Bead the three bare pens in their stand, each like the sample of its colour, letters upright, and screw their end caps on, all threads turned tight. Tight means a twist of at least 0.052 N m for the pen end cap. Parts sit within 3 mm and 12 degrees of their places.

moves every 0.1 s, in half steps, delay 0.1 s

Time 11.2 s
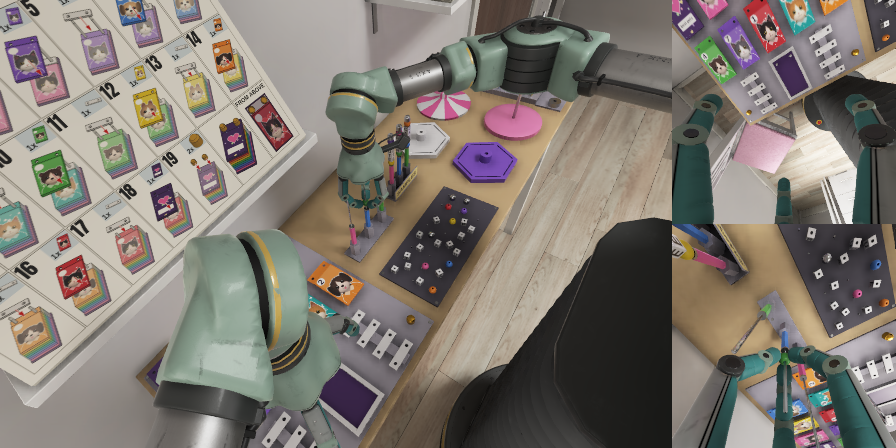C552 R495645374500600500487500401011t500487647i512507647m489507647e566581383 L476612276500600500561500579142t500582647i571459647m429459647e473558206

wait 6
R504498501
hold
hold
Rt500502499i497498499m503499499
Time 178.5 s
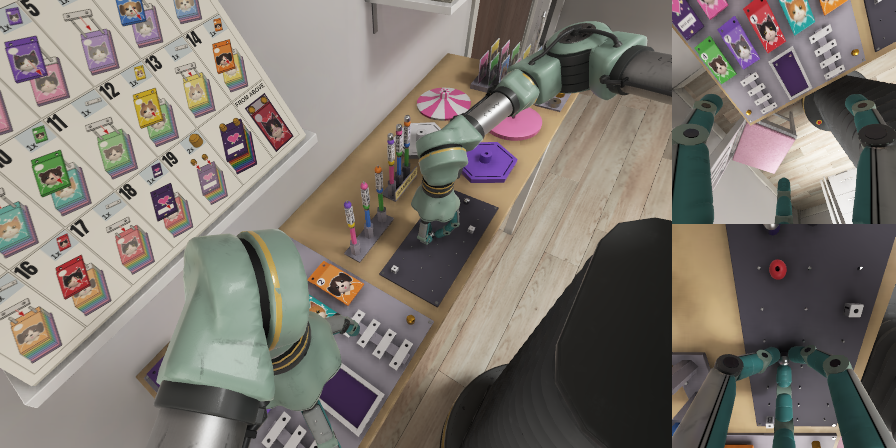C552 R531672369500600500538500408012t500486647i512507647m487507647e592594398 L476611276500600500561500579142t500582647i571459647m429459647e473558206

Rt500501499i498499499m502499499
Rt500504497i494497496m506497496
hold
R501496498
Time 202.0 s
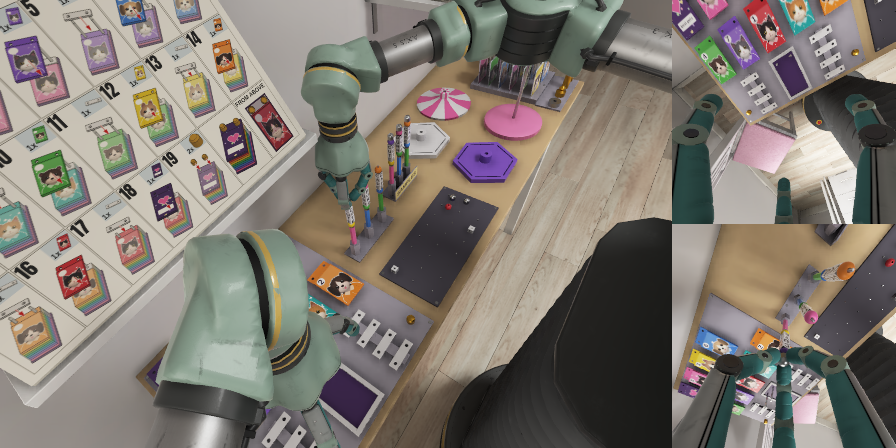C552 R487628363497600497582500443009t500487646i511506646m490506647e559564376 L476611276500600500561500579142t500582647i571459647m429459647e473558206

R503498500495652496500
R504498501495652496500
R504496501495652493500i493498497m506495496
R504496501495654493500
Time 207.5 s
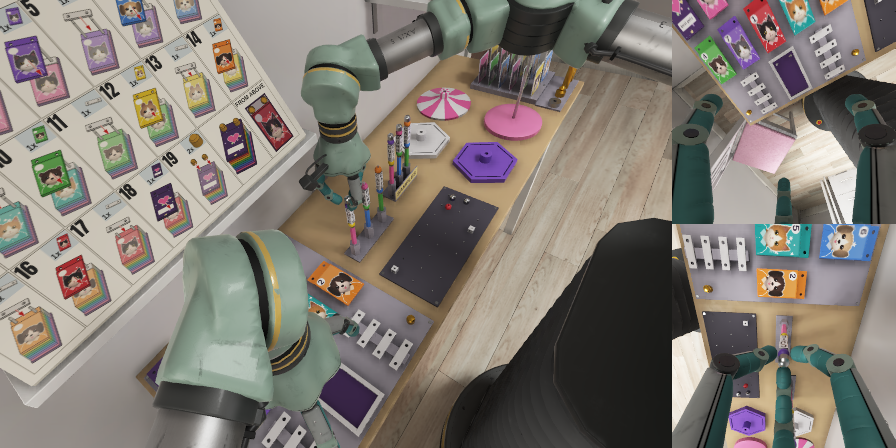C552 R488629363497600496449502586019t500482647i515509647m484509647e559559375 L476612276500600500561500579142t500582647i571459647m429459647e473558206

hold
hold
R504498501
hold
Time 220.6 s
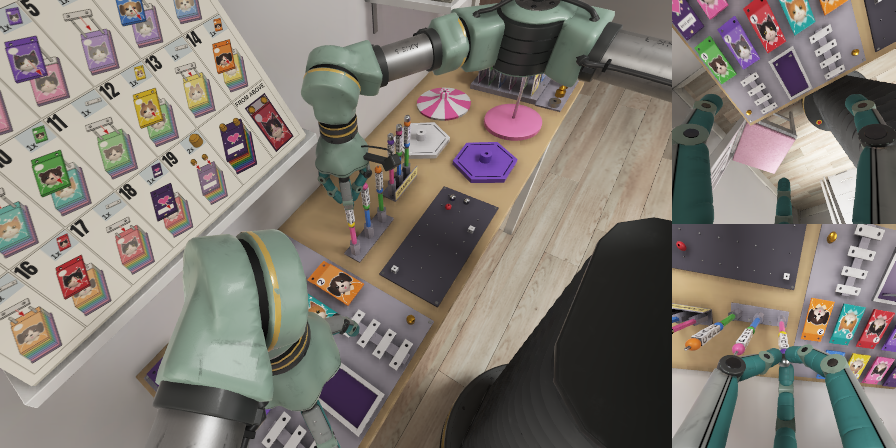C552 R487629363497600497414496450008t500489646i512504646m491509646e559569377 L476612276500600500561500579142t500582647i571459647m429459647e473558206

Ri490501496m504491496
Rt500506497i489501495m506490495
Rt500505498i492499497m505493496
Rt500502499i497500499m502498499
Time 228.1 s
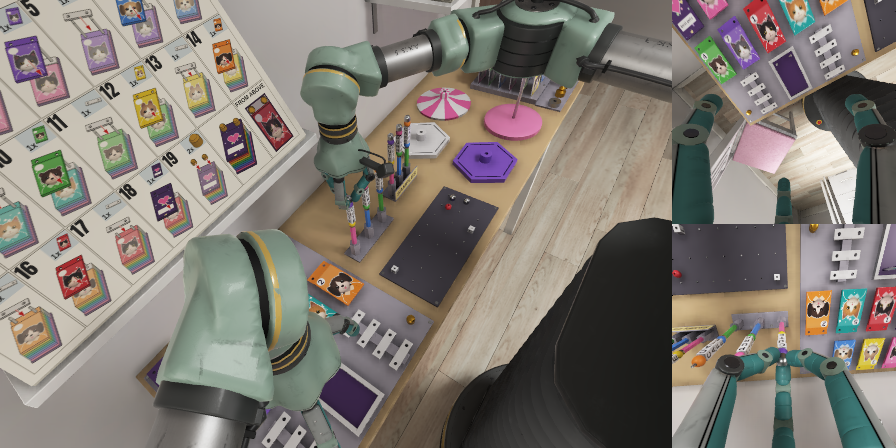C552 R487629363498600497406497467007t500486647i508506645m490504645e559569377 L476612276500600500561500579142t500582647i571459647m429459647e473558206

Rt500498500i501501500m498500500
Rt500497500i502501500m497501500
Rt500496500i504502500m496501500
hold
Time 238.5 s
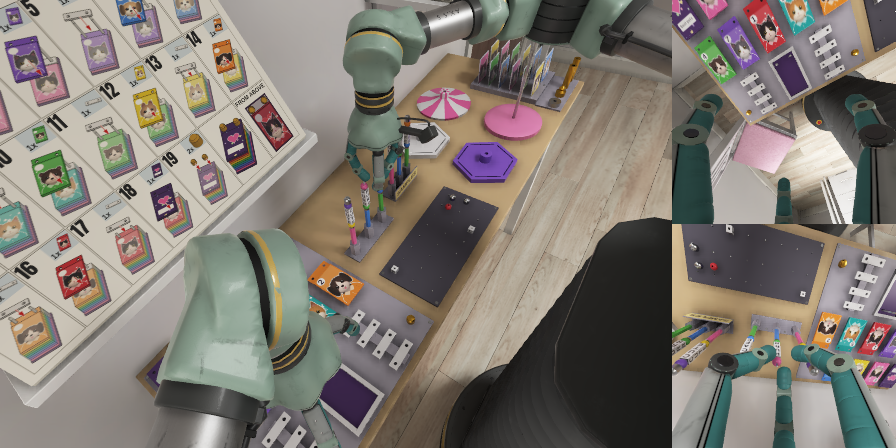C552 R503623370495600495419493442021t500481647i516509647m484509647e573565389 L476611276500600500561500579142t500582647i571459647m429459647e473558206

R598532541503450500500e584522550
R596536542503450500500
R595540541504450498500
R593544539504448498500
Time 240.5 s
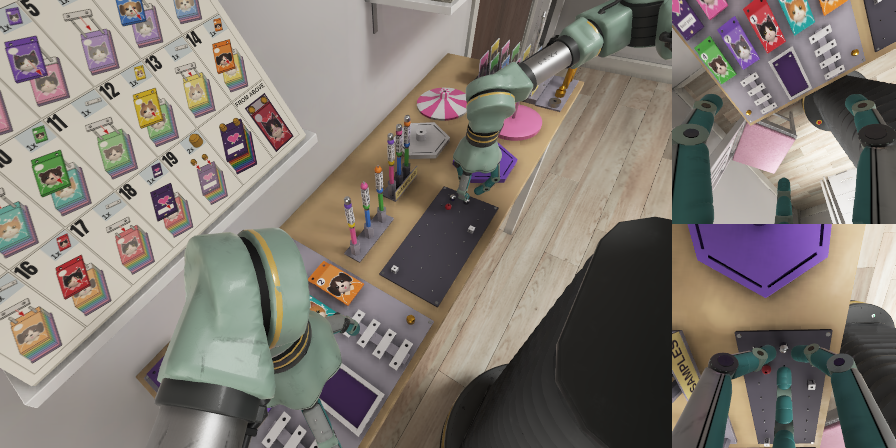C552 R556664392500600500537500407021t500481647i516509647m484509647e621581406 L476611276500600500561500579142t500582647i571459647m429459647e473558206

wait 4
R500496497
hold
hold
hold
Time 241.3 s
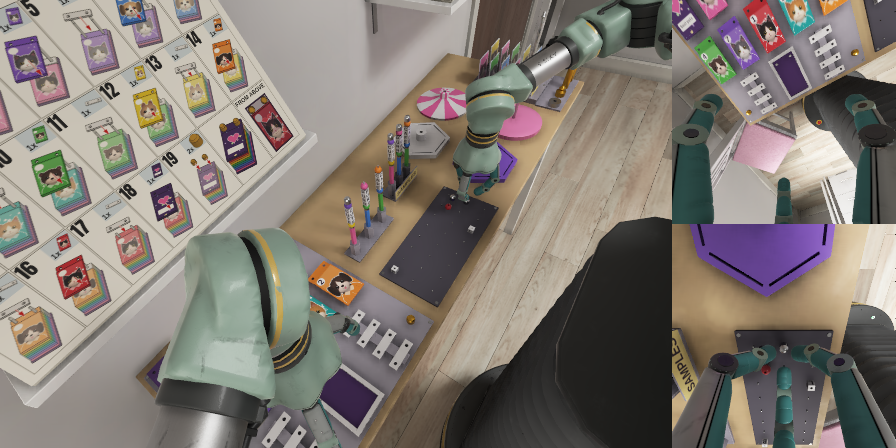C552 R555665392500600500538500407021t500481647i516509647m484509647e621582406 L477611276500600500561500579142t500582647i571459647m429459647e473558206

hold
R500510497
R498522496
R500532497
R500536497
R501530498e486510498
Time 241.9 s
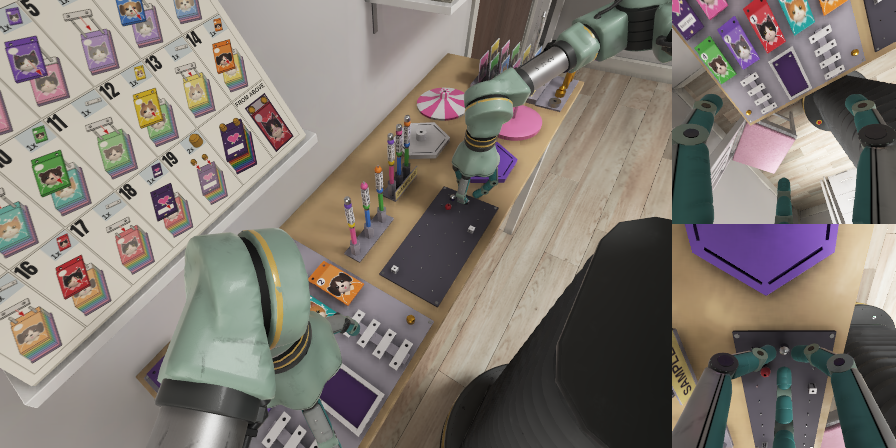C552 R555667391500600500538500407021t500481647i516509647m484509647e620583406 L477611276500600500561500579142t500582647i571459647m429459647e473558206

R501522498e486506498
R501512498e490502499
Re496506499
hold
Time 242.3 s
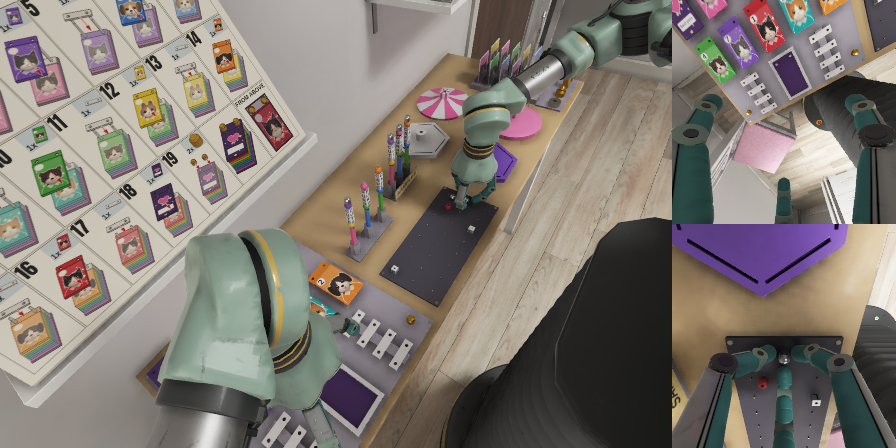C552 R555672391500600500538500407021t500481647i516509647m484509647e618585405 L477611276500600500561500579142t500582647i571459647m429459647e473558206

hold
hold
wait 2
Rt500505500i496498500m504498500
Ri495497500m505497500
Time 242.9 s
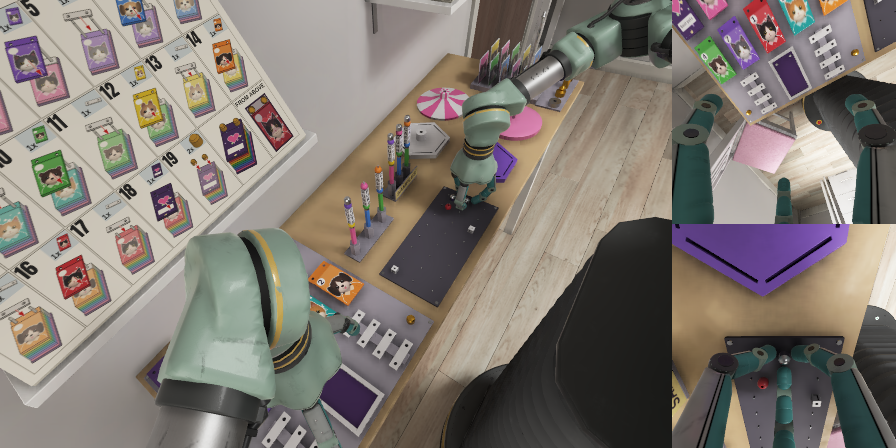C552 R555672391500600500538500407021t500481647i516509647m484509647e618585405 L477611276500600500561500579142t500582647i571459647m429459647e473558206

Rt500506500
Rt500506500i495497500m505497500
Rt500503500i497498500m505497500
Rt500502498i497498498m503498498
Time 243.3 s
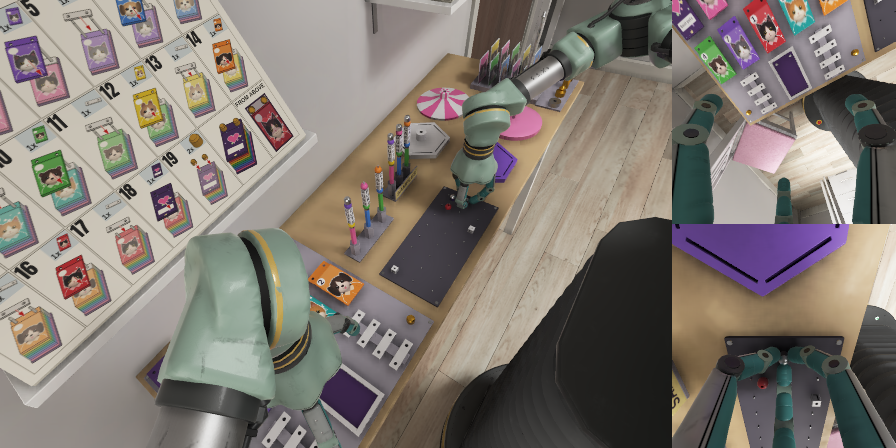C552 R555672391500600500538500407011t500487647i512507647m488507647e619585405 L477611276500600500561500579142t500582647i571459647m429459647e473558206

Rt500505497i493496496m506496496
hold
R501496498500498500500i494497497m505497497
R501482498500494500500
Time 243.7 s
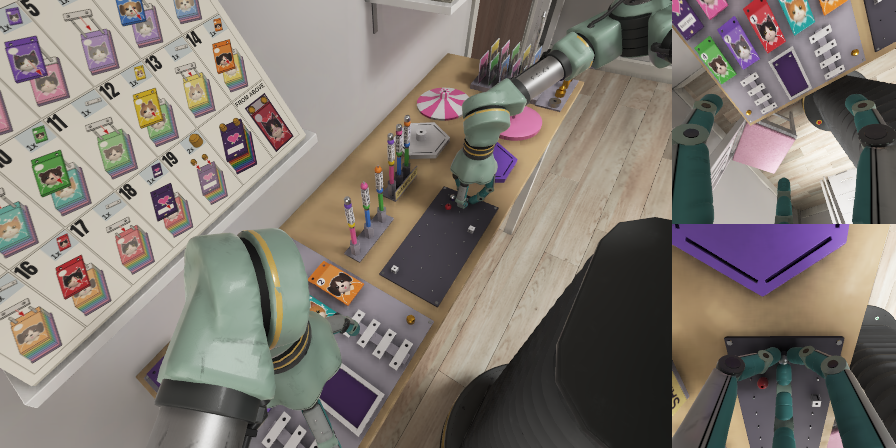C552 R555672391500600500538500407009t500487647i511506647m489506647e619585405 L476611276500600500561500579142t500582647i571459647m429459647e473558206

R500462497500488500500
R493440496500476500500
R483426493500464500500
R470418489500456500500
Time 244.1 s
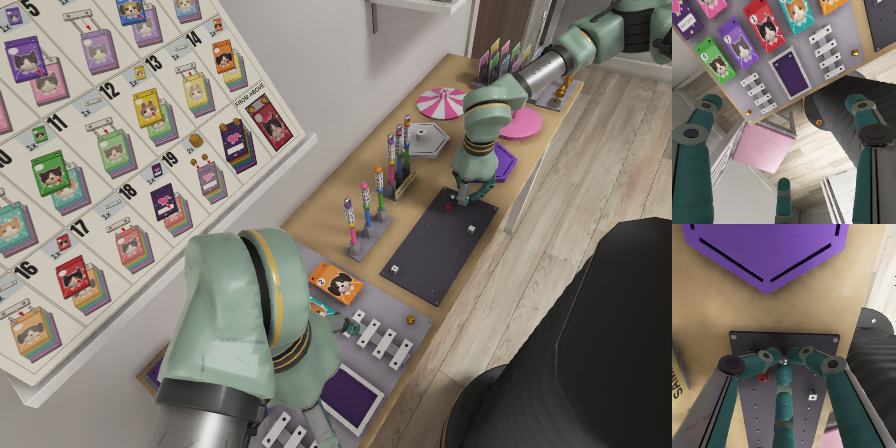C552 R555668391500600500543500410009t500487647i511507647m489506647e619583406 L477611276500600500561500579142t500582647i571459647m429459647e473558206

R457414486500452500500
R445414481500450500500
R438416480500448500500
R433420476500448500500
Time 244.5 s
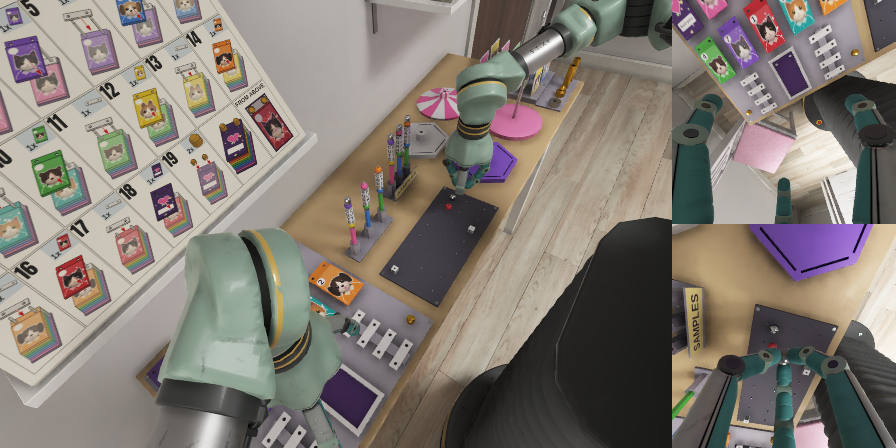C552 R549656390500600500563500423009t500487647i511507647m489506647e614575406 L477611276500600500561500579142t500582647i571459647m429459647e473558206

R430424476500450500500
R429428475500450500500i495495497m506497497
R426430475500450500500
R423434475500450500500
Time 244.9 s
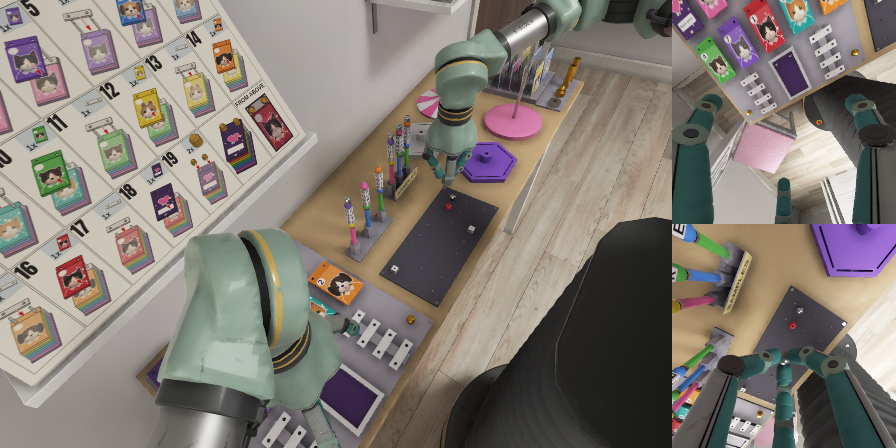C552 R538644386500600500582500443009t500487647i511507647m489506647e604568403 L476611276500600500561500579142t500582647i571459647m429459647e473558206

R420436473500450500500
R417440473500448500500
R416442471502448501500
R416446471502448501500
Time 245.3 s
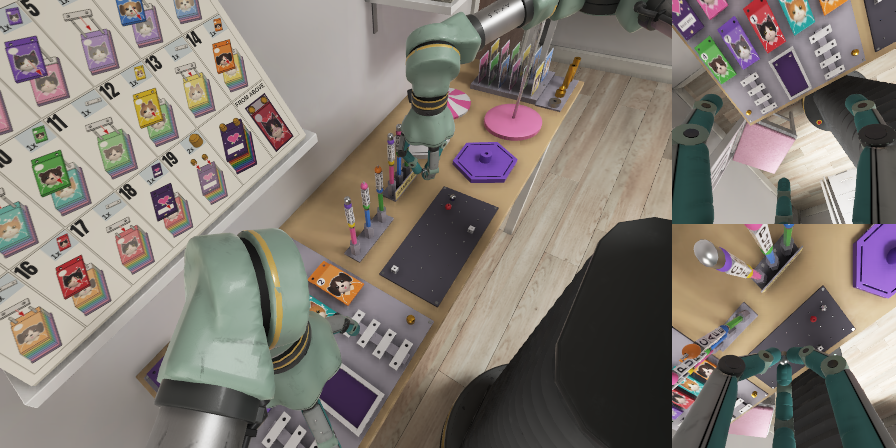C552 R525634383500600500594500467009t500487647i511506647m489506647e593561399 L476611276500600500561500579142t500582647i571459647m429459647e473558206

R414450470502450501500
R413456472500450500500
R413460472499450502500
R419468474499448502500
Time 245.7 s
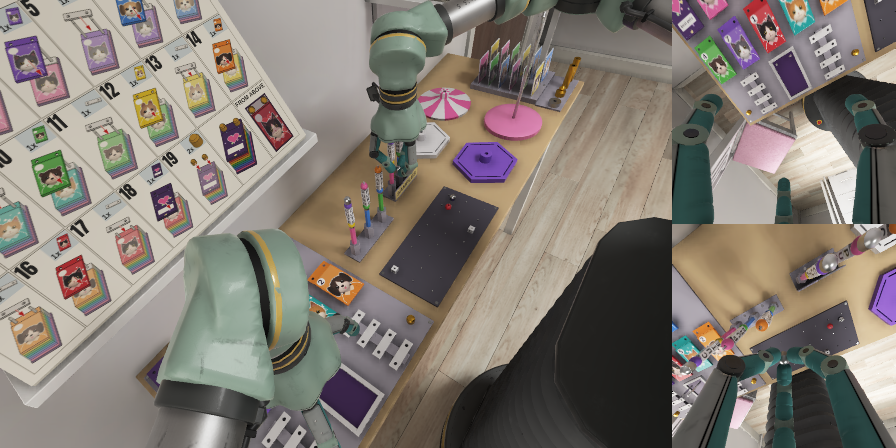C552 R512627378500600500600500494009t500487647i511506647m489506647e580556392 L476611276500600500561500579142t500582647i571459647m429459647e473558206

R429476475499448502500
R442486481502448501500i494497497m505497497
R455490484502452501500
R474494490502464501500
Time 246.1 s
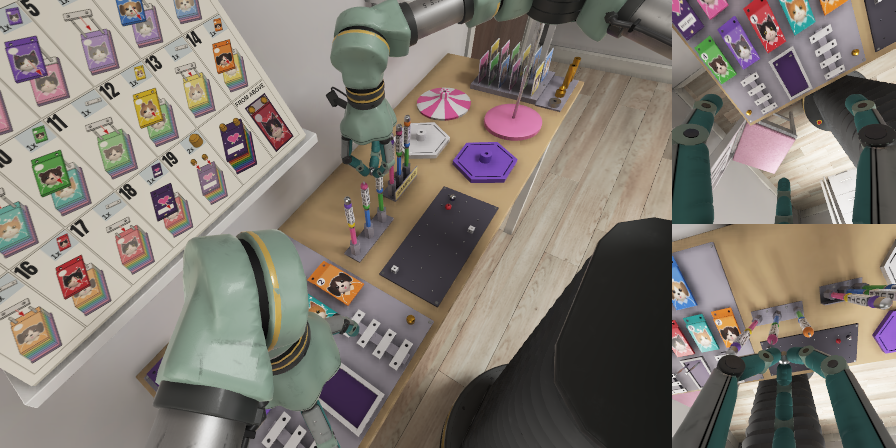C552 R499623375500600500598500521009t500487647i511506647m489506646e569555384 L476612276500600500561500579142t500582647i571459647m429459647e473558206

R488496495
hold
hold
R503498500
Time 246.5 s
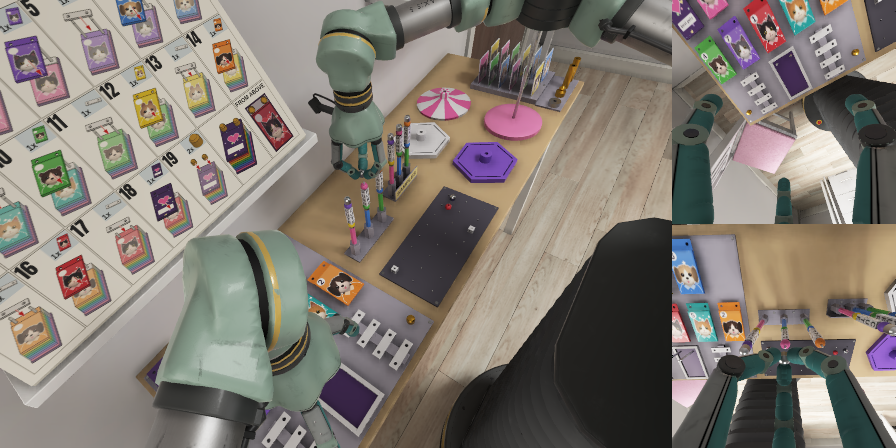C552 R495622374500600500593500536009t500487647i511506647m489506646e566555381 L476612276500600500561500579142t500582647i571459647m429459647e473558206

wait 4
R504498501
hold
hold
R506512502
R506524502
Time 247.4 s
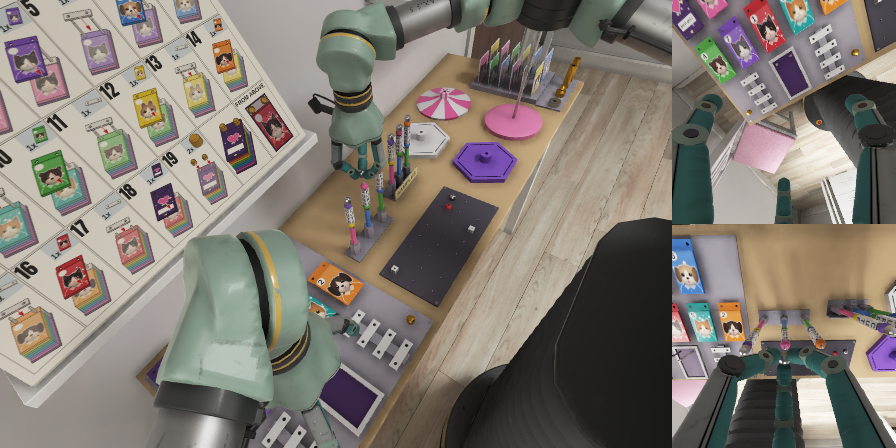C552 R495622374500600500593500536009t500487647i511506647m489506646e566555381 L476611276500600500561500579142t500582647i571459647m429459647e473558206

R506528502
R506524502
R504514501
R506510500
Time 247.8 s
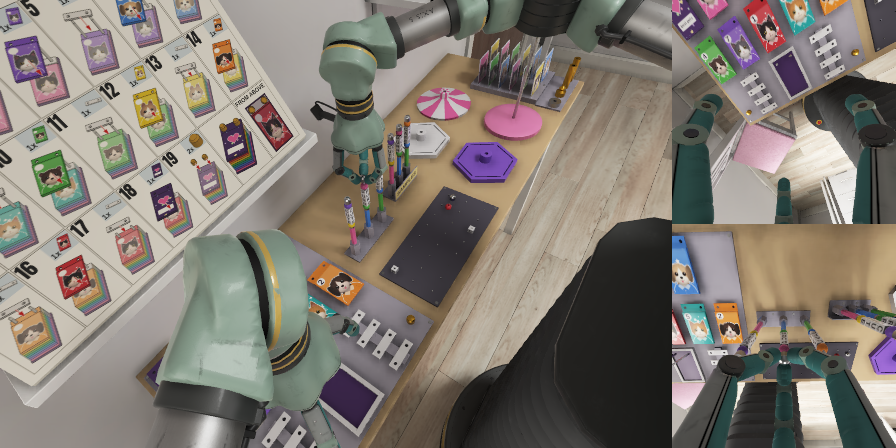C552 R496626374500600500593500536009t500487647i511506647m489506646e566557381 L476612276500600500561500579142t500582647i571459647m429459647e473558206

hold
hold
hold
hold
R503498500500544500500
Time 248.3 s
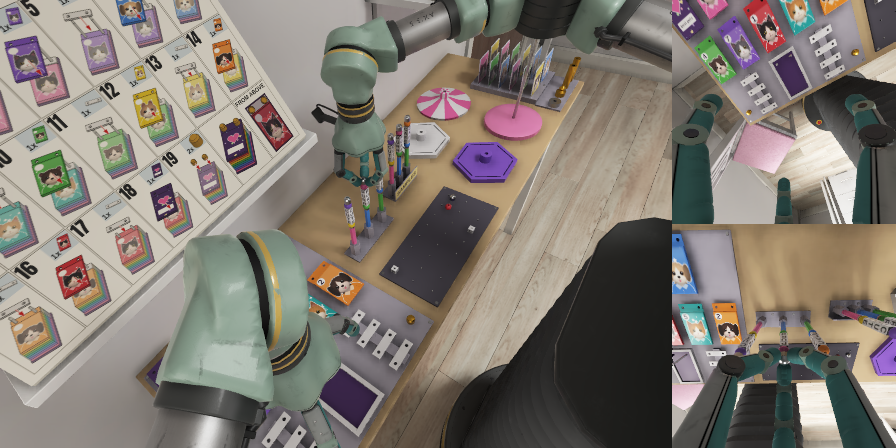C552 R496628374500600500593500536009t500487647i511506647m489506646e566558382 L476611276500600500561500579142t500582647i571459647m429459647e473558206

R503498500500588500500
R503498500500626500500
R503498500500640500500m504497498
R504498501500644500500
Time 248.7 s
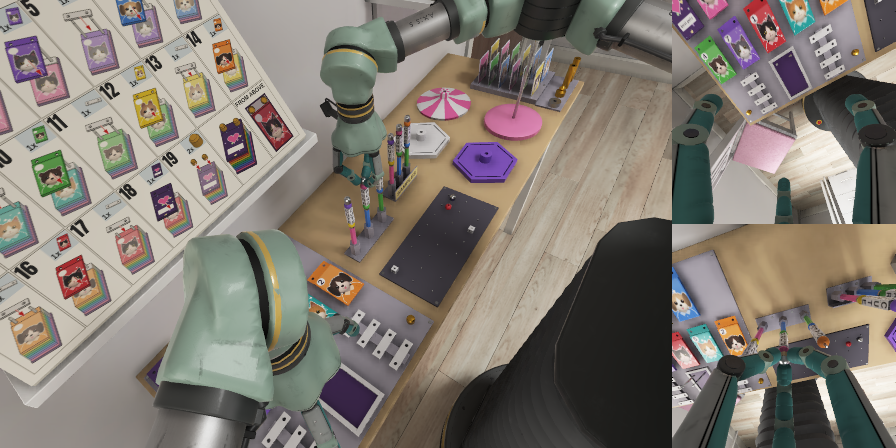C552 R496628374500600500600500503009t500487647i511506647m489507646e566558382 L476611276500600500561500579142t500582647i571459647m429459647e473558206

R504498501500646500500
R504498501500648500500
R503498500500648500500
R503498500500648500500
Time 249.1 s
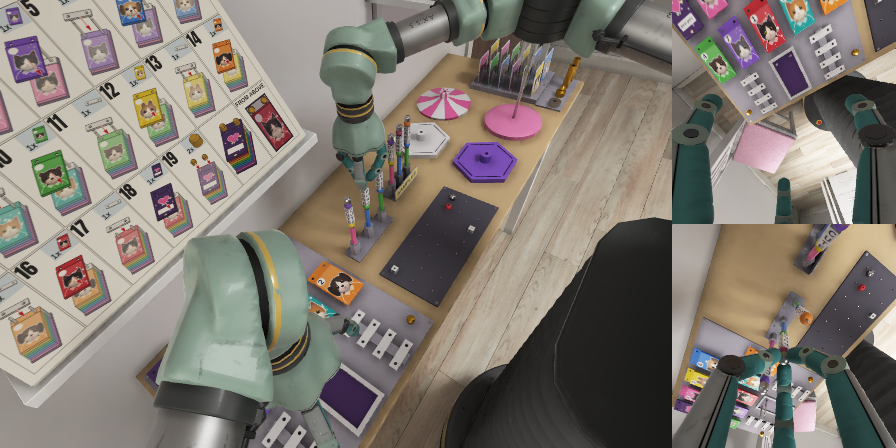C552 R496628374500600500574500433009t500487647i511506647m489507646e566560382 L476612276500600500561500579142t500582647i571459647m429459647e473558206

R504498498500648500500
R504498501502648501500
R504498501502648501500
R503498500500648500500
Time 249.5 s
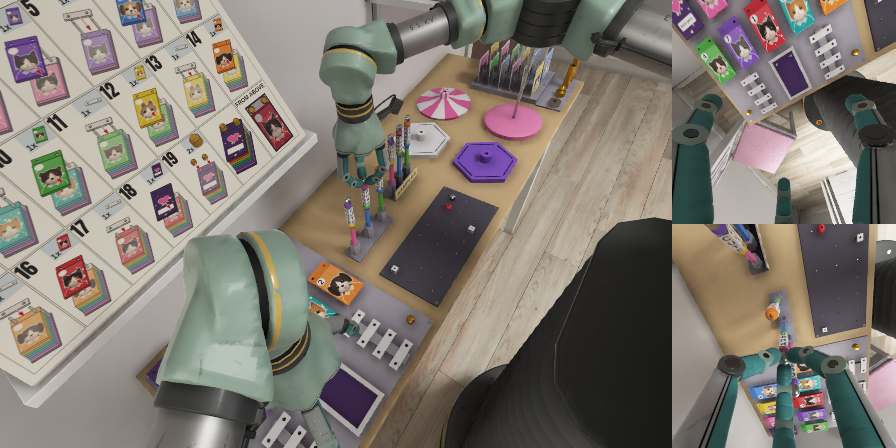C552 R496628374500600500504500400009t500487647i511506647m489507646e566562383 L476612276500600500561500579142t500582647i571459647m429459647e473558206

R503498500500648500500
R503498500500648500500
R504498498500648500500
R503498500500648500500
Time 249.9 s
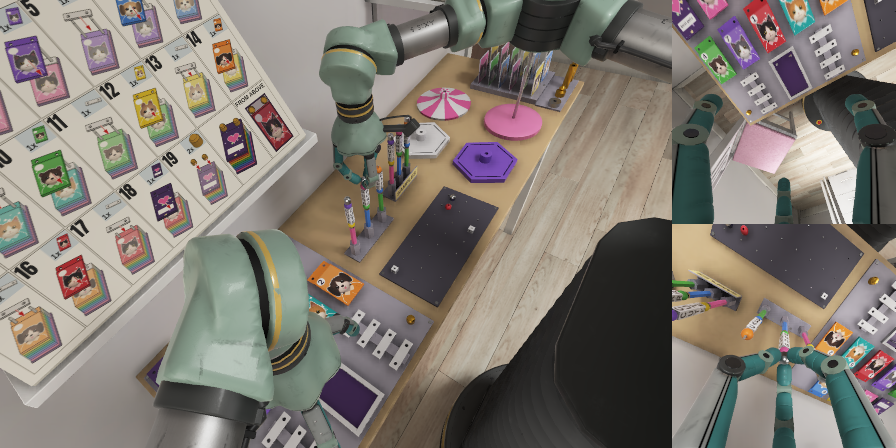C552 R496628374501600500432500427009t500487647i511506647m489507646e566564383 L476611276500600500561500579142t500582647i571459647m429459647e473558206

R506498500500640500500
R504498501500604500500
hold
R503496500502526501500
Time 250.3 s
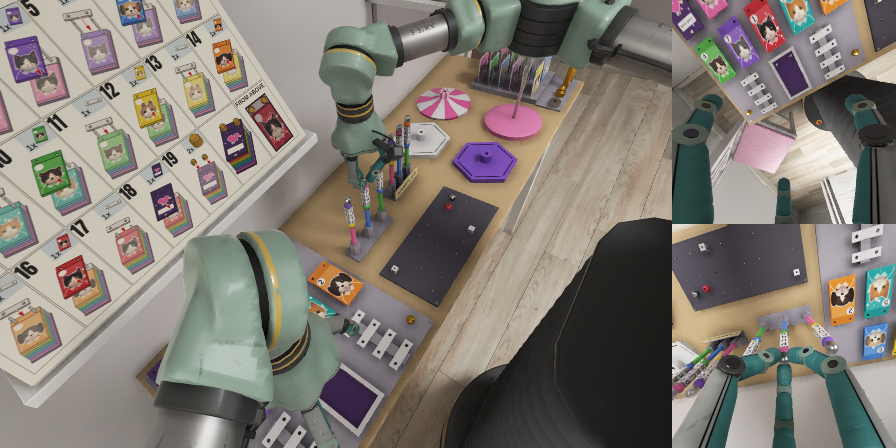C552 R496628374501600500400501492009t500487647i511506647m489507646e566566383 L476612276500600500561500579142t500582647i571459647m429459647e473558206

hold
hold
hold
hold
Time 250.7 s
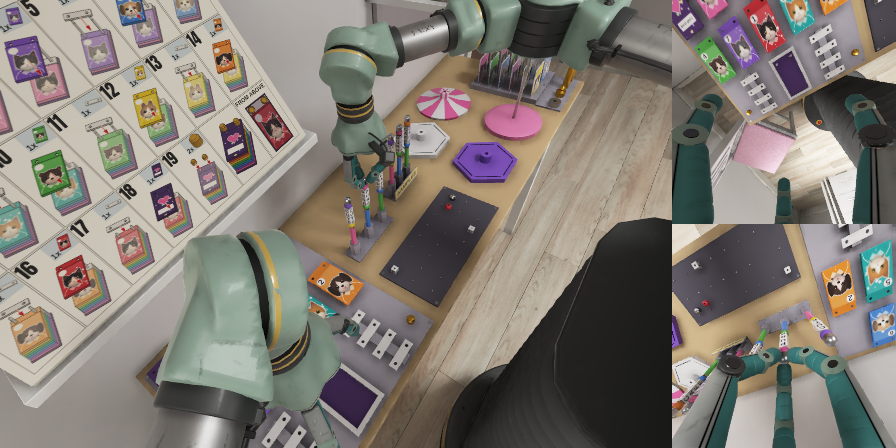C552 R496628374500600500400500503009t500487647i511506647m489507646e566566384 L476612276500600500561500579142t500582647i571459647m429459647e473558206

Rt500504498i495498497m503497498
Rt500501499i498499499m501499499
Rt500499500i501500500m499500500
Rt500498500i502501500m498501500
Rt500497500i503502500m497502500
Rt500496500i503502500m497502500
hold
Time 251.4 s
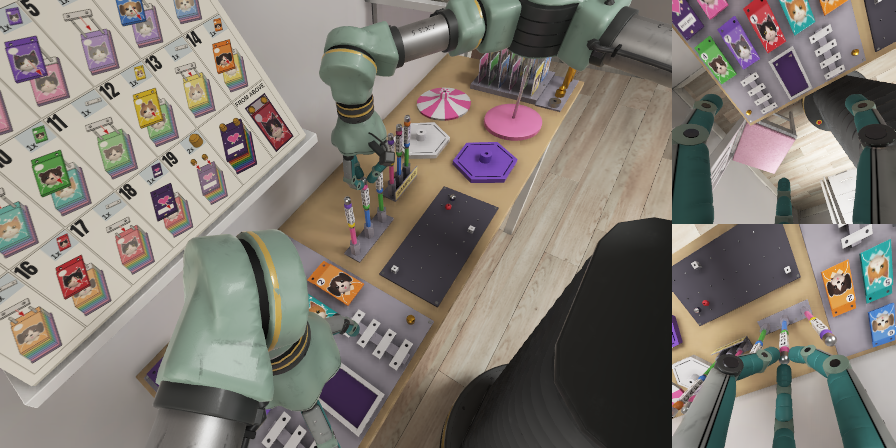C552 R496628374500600500400500503014t500485647i513507647m487507647e566566384 L476611276500600500561500579142t500582647i571459647m429459647e473558206

hold
hold
R504502498
R504504498499494502500
R504504498500456500500
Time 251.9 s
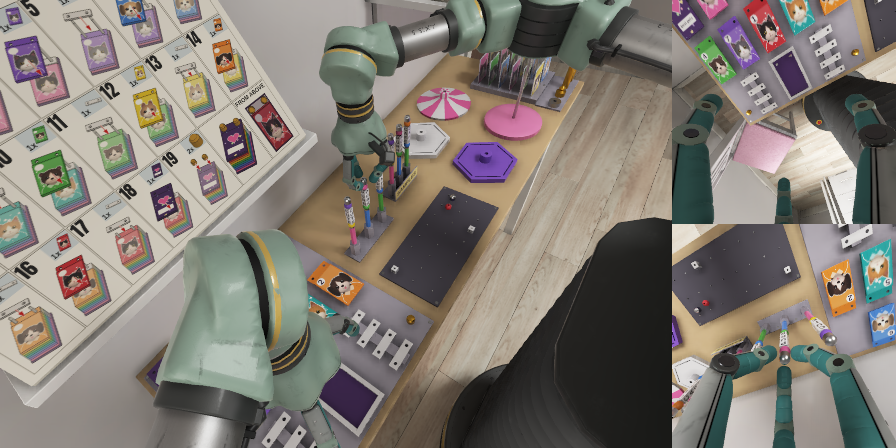C552 R496628374500600500400500503019t500482647i515509647m485509647e566566384 L476612276500600500561500579142t500582647i571459647m429459647e473558206

R503500500500410500500
R503498500500374500500
R503496500500356500500
R503498500500350500500
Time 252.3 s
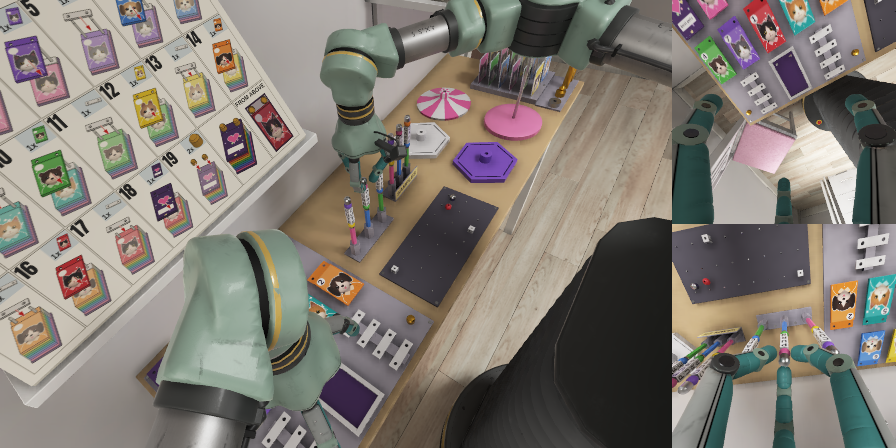C552 R496628374500600500405500468019t500482647i516509647m485509647e566566383 L476612276500600500561500579142t500582647i571459647m429459647e473558206

R506498500500348500500
R504498501500346500500
R504496501500346500500
R503496500500346500500
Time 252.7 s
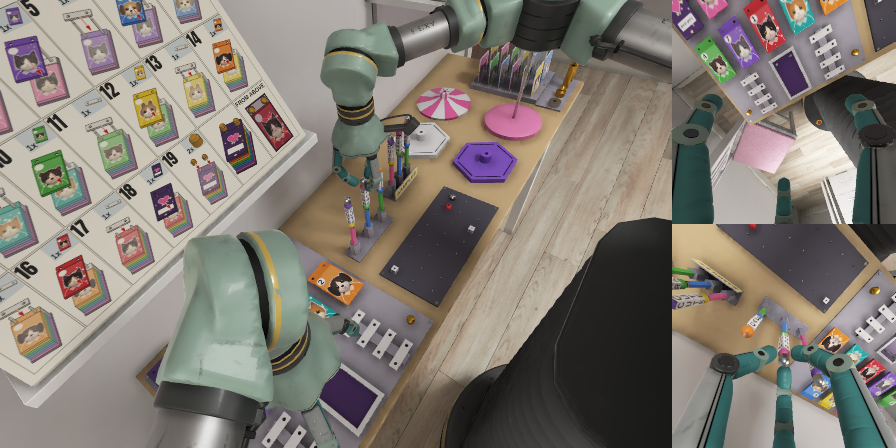C552 R496628374500600500457500410019t500482647i516509647m485509647e566563383 L476612276500600500561500579142t500582647i571459647m429459647e473558206

R503498500500348500500
R503498500500348500500
R504498501500346500500
R506498500500346500500
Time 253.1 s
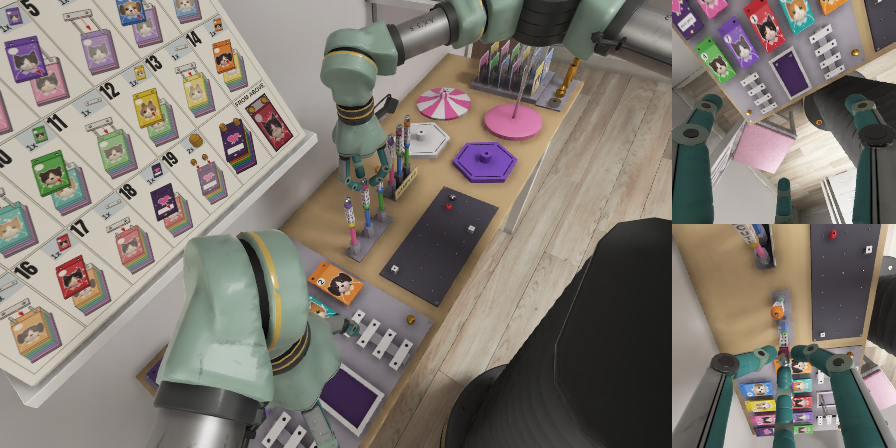C552 R496628374500600500536500407019t500482647i516509647m485509647e566561382 L476612276500600500561500579142t500582647i571459647m429459647e473558206

R506498500500346500500
R504498498500346500500
R503496500500346500500
R503496500500346500500
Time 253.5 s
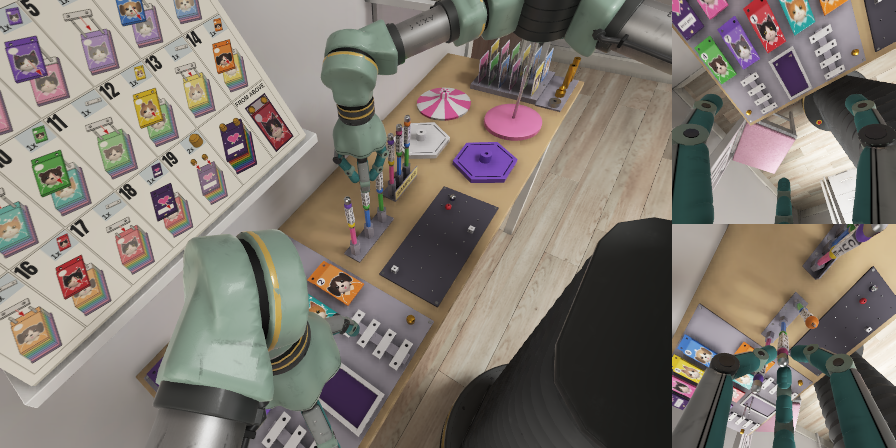C552 R496628374500600500593500463019t500482647i516509647m485509647e566559382 L476611276500600500561500579142t500582647i571459647m429459647e473558206

R503496500500346500500
R503498500500346500500
R504498501500346500500
R504498501500346500500
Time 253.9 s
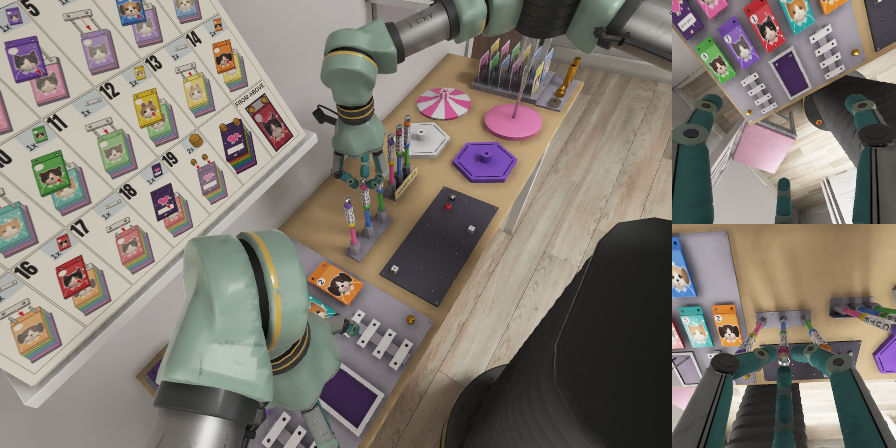C552 R496628374500600500590500543019t500482647i516509647m485509647e566557381 L476612276500600500561500579142t500582647i571459647m429459647e473558206

R503496500500346500500
R503498500500348500500
R503498500498348499500
R503498500500348500500
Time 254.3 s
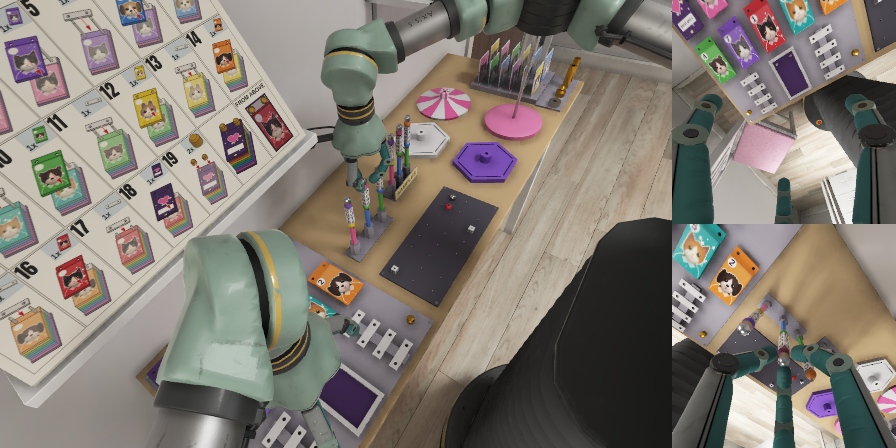C552 R496628374500600500530500595019t500482647i516509647m485509647e565556381 L476611276500600500561500579142t500582647i571459647m429459647e473558206

R503496500500346500500
R504496498500346500500
R506498500500354500500
R504498501498392499500
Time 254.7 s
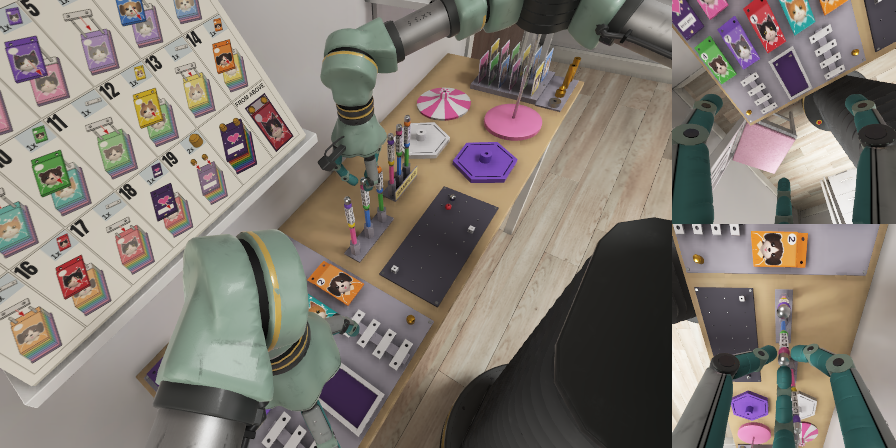C552 R496628374500600500461500592019t500482647i516509647m485509647e565555380 L476612276500600500561500579142t500582647i571459647m429459647e473558206

R504498501500436500500
hold
hold
hold
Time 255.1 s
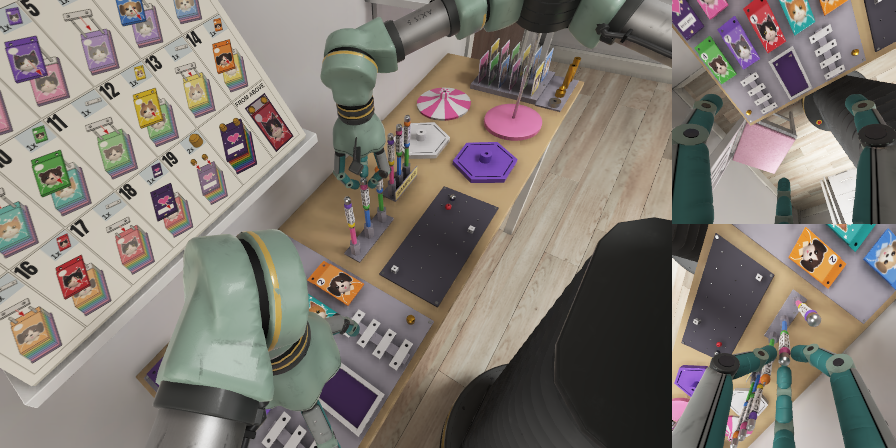C552 R496628374500600500417500556019t500482647i516509647m485509647e565555380 L476612276500600500561500579142t500582647i571459647m429459647e473558206

hold
Rt500505500i495498500m504498500
Rt500506500i495497500m504497500
Rt500506500i495497500m504497500
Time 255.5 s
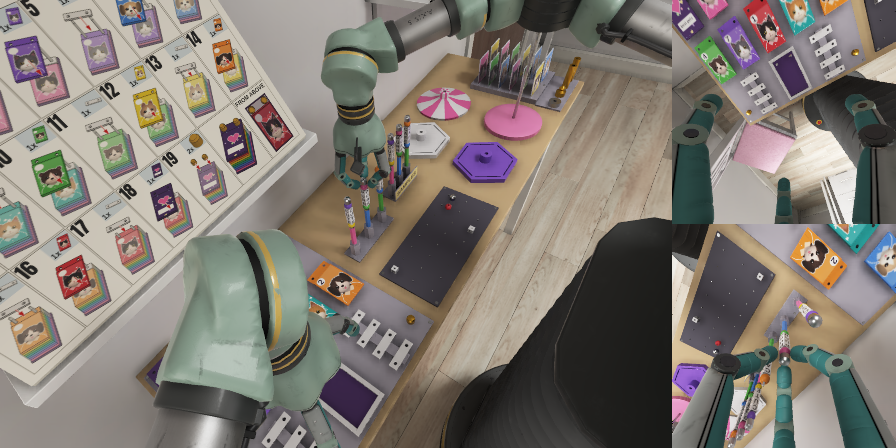C552 R496628374500600500417500555015t500484647i514508647m486508647e565555380 L476611276500600500561500579142t500582647i571459647m429459647e473558206

Rt500506500i494497500m505497500
Rt500502499i497498498m502499499
Rt500505497i493496495m506496496
R503498500500506500500t500506496i492495494m508495495
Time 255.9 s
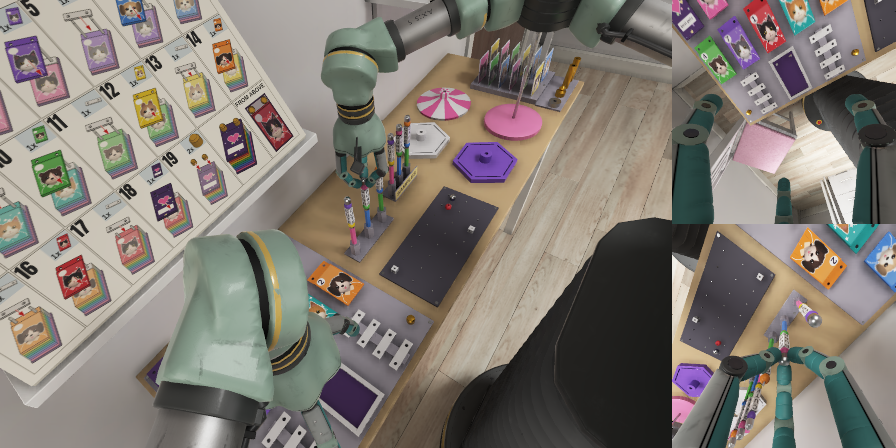C552 R496628374500600500417500555010t500488648i511507648m488507648e565555380 L476611276500600500561500579142t500582647i571459647m429459647e473558206

R503498500500544500500m507496496
R503498500500590500500i493495496
R504498498499626502500
R504496498499644502500
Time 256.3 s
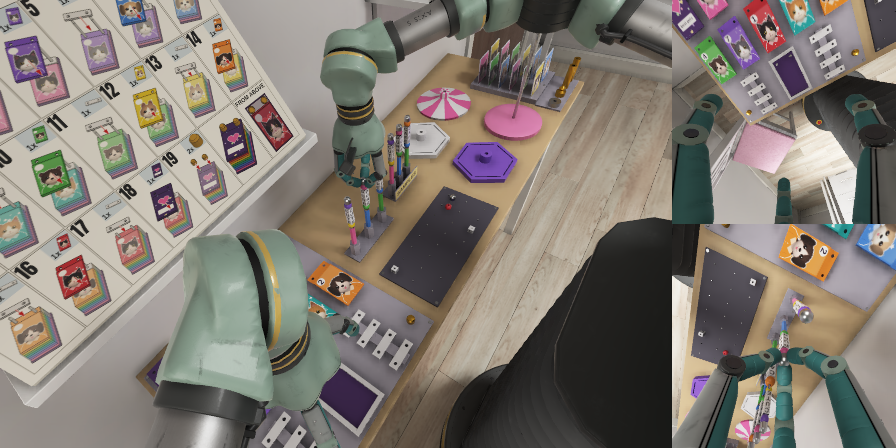C552 R496628374500600500434500575009t500488647i511506646m490507646e565555380 L476612276500600500561500579142t500582647i571459647m429459647e473558206

R504496501500650500500
R504498501500652500500
R504498501500652500500
R503498500500652500500
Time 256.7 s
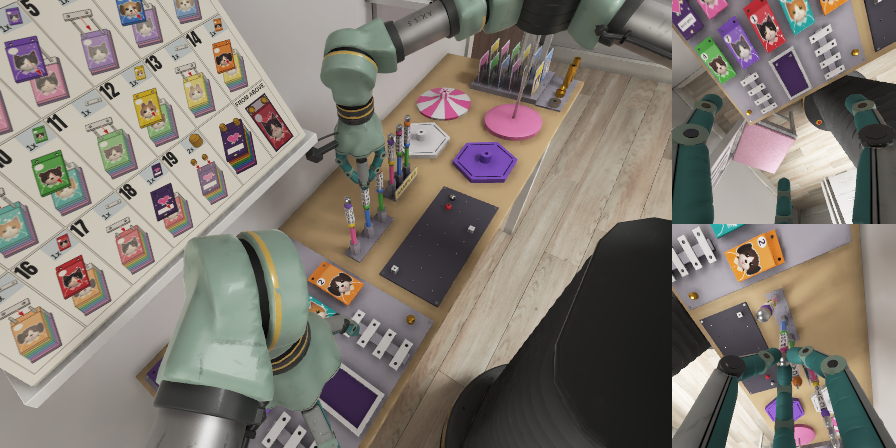C552 R496628374500600500507500600009t500488647i511506647m490507646e565556381 L476611276500600500561500579142t500582647i571459647m429459647e473558206

R503496500500654500500i492497496m505495496
R503496500500654500500
R503496500502654501500
R506496500502654501500
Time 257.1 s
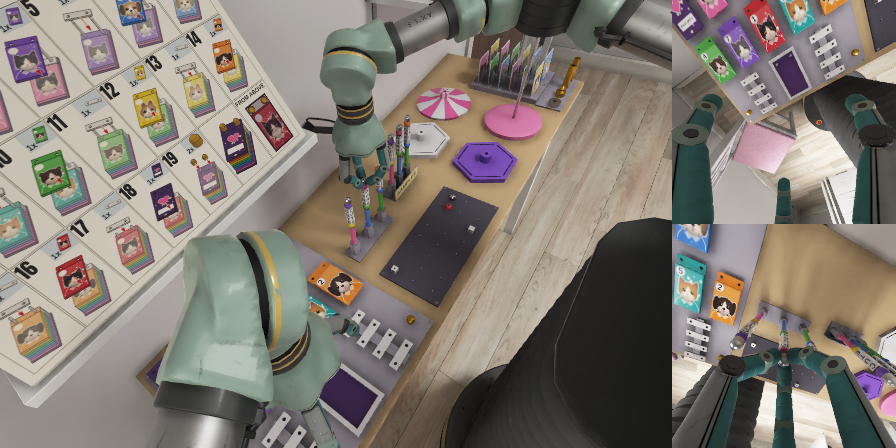C552 R496628374500600500577500564009t500488647i511506647m489507646e565557381 L476612276500600500561500579142t500582647i571459647m429459647e473558206

R506496500500654500500
R506496500500654500500
R503496500500652500500
R503498500500652500500e494522500
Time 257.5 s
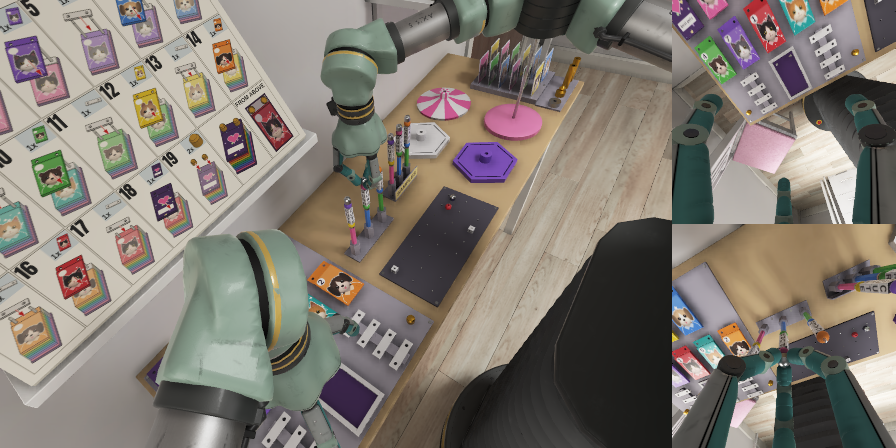C552 R496628374500600500599500487009t500488647i510506647m489507646e566558382 L476612276500600500561500579142t500582647i571459647m429459647e473558206

R503498500500652500500
R504496501500654500500
R504496501500654500500
R504496501500654500500i494496497m506495497
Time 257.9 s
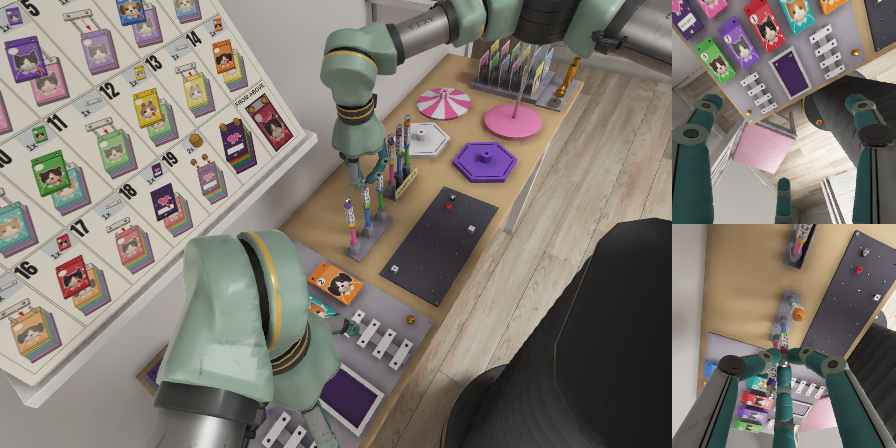C552 R496628374500600500559500419009t500488647i510507646m489507646e566560382 L476612276500600500561500579142t500582647i571459647m429459647e473558206

R503496500500654500500
R504496498500654500500
R503498500500654500500
R504498498500652500500
